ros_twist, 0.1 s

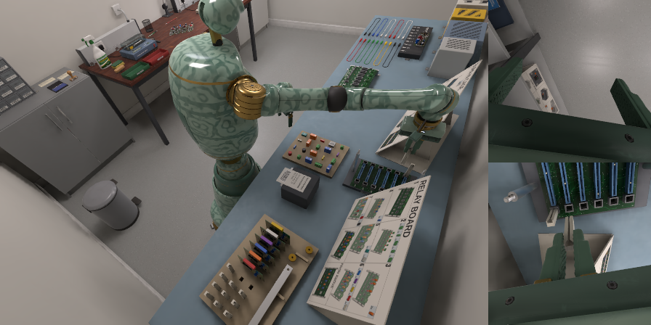R 509 -556 989, 0 -1 -100, -58 81 0, 11. L 398 105 706, 0 0 -100, 0 100 0, 110. Base. Camera -166 -869 1697, 16 62 -77, 89 -42 -15

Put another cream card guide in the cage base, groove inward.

right_twist: {linear: {x: 0.003, y: 0.003, z: -0.123}, angular: {x: -0.03, y: 0.00, z: -0.16}}
right_gripper: {position: 0.006}
left_twist: {linear: {x: 0.000, y: 0.000, z: 0.000}, angular: {x: 0.00, y: 0.00, z: 0.00}}
left_gripper: {position: 0.110}
cmd_vel: {linear: {x: 0.000, y: 0.000}, angular: {z: 0.00}}
